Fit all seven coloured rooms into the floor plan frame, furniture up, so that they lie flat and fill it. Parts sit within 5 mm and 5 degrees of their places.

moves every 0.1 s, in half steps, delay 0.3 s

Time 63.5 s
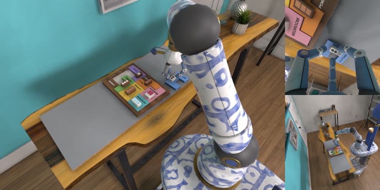C550 R535650401500600500571500571035t500474646i522513646m478513646e527550328

hold
hold
R500508500
R500518500
R500524498500500498500
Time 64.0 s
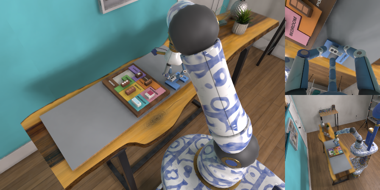C550 R535651401500600500571500570035t500474646i522513646m478513646e526550329

R500522498t500503500i498499500m502499500
R500514498t500502499i498499499m503498499
R502508500t500507498i492495497m509495497
Rt500499500i501500500m499500500
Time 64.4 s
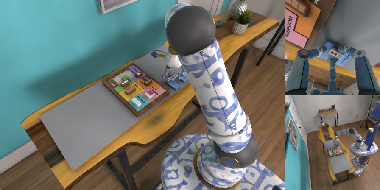C550 R535654400501600500571500570035t500474646i522513646m478513646e525551330

Rt500504499i495497498m505497498
Rt500507498i492495497m508495497
Rt500512495i486492493m514492493
Rt500511495i486493493m513493493
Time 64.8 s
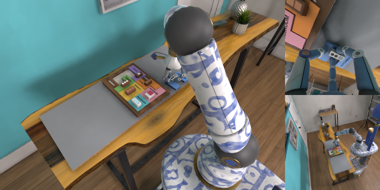C550 R535656400501600500571500570027t500478646i518510645m482510645e525552331

Rt500510496i485493493m514493493
R500498500
R500488500
R500476500
R500460500m515493492
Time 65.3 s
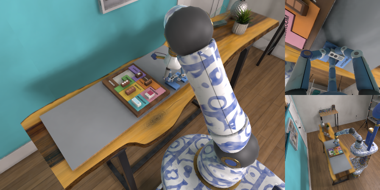C550 R535656400501600500571500570016t500484644i515507644m486507644e525552331

R500448500
R500450500
R502464500
R500480500
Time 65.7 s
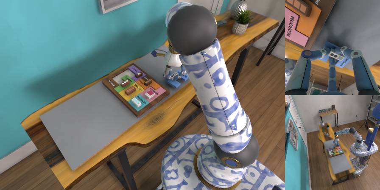C550 R535651400501600500571500570016t500484644i514507644m486507644e526550329

hold
hold
hold
R494500501
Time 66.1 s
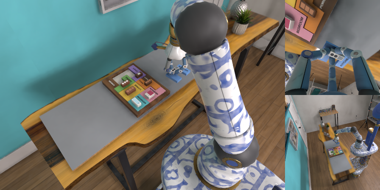C550 R535643400501600500571500570016t500484644i514507644m486507644e529548326

R482500501i485494492m515494492
R458500503500502500500
R432498507
R406498509502502500500
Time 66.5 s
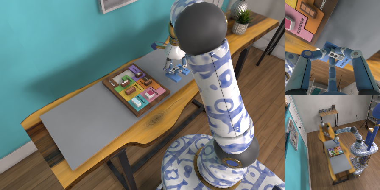C550 R534643401501600500571500570016t500484644i514507644m486507644e528548326

R390500509502504500500e447532498
R384500510502504500500
R384500510
R384500510500504500500
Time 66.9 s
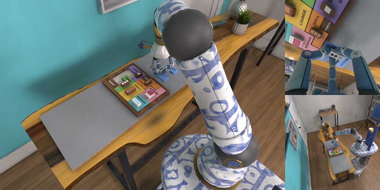C550 R518643402501600500573499569016t500485644i514507644m486507644e523551326

R384500510
R388500510502504502500
R398500508
R422502506502502502500t500508496i484495492m515495492
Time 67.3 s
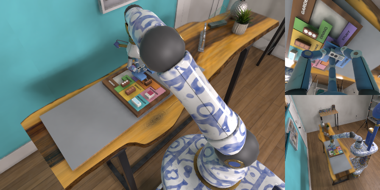C550 R493643405503600500575498567016t500485644i514507644m486507644e511560327

R448508506
R472520504
R490528502
R500522500
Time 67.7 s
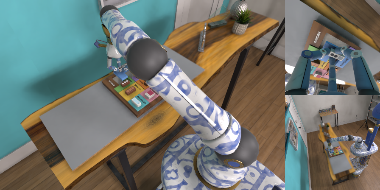C550 R473644406503600502576497565016t500485644i514507644m486507644e504569331

R502514500500500500500
hold
hold
hold
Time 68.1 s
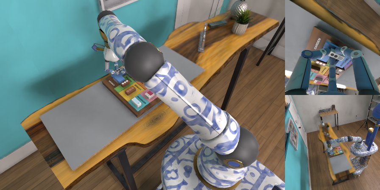C550 R471649407502600502576497565016t500485644i514507644m486507644e502572332

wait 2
R500502500502500498500
hold
R500506500502500498500
R502508500
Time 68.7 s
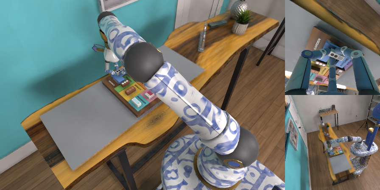C550 R471649407502600502576497565016t500485644i514507644m486507644e502573332

R502510500t500507497i483495491m516495492
R500510500
R500510502
R500508500
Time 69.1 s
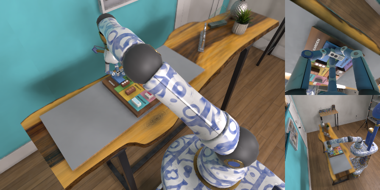C550 R471651407504600503576495565016t500485644i514507644m486508644e501573331

R500506500
R500504500m517495491
hold
hold
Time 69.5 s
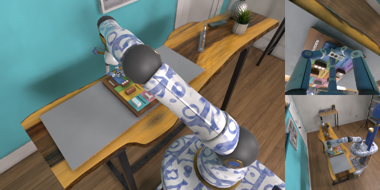C550 R471653407504600503576495565016t500485644i514508644m486508644e501574332

hold
Rt500503498i491497496m509498496
Rt500499500i499500500m501500500
Ri501500500m499500500
Rt500499500i501501500m499501500
Rt500498500i501501500m499501500
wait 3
R500496500
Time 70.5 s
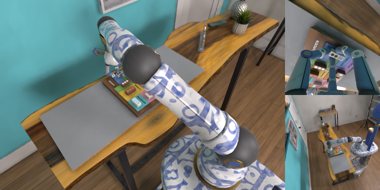C550 R471653407504600503576495565021t500482644i517509645m483509645e500574332

R500490500
R502468500
R502436500
R500406500500500502500t500494501i505503500m495503500e516478498
R502386500498500502500t500486502i512507501m488507501e521478505
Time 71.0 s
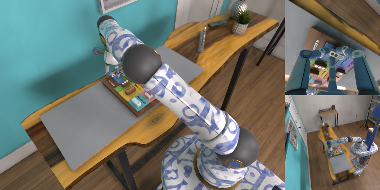C550 R471652407504600503576495565022t500482644i517509645m483509645e501574332

R502386498496500503500t500481502i516510502m484510502e525480514
R502404500497500505500t500479501i518511501m482511501e523486519
R502434502497500505500t500480501i518511501m482511501e517494518
R500466500496500503500t500485500i514508500m486508500e510498515
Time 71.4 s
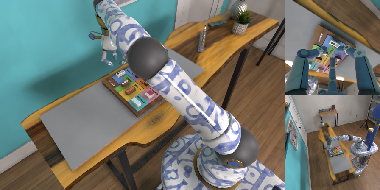C550 R471631407502600502576497565038t500472646i524513645m477513645e504569331

R500486500t500491500i509505500m491505500
hold
hold
hold
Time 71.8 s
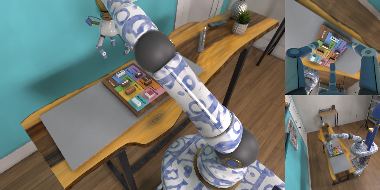C550 R471619407500600500576500565084t500450647i543525647m457525647e508567335

hold
hold
hold
hold
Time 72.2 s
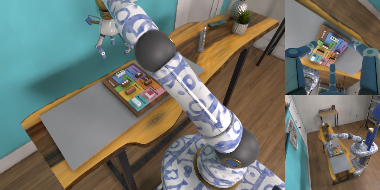C550 R471618407500600500576500565089t500447647i545526647m455526647e508567335

hold
hold
hold
hold
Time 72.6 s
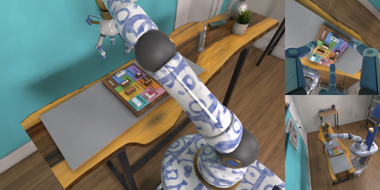C550 R471618407500600500576500565089t500447647i545526647m455526647e508567335

done
